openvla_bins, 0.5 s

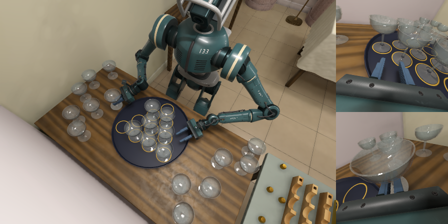R -334 -59 1037, -84 53 8, -44 -77 45, 9. L 70 144 954, -87 49 11, -39 -79 47, 37. Base. Camera 937, 3 -51 -86

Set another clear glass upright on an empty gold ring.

140 145 112 130 107 92 15 158 135 124 131 92 70 87 128 128 128
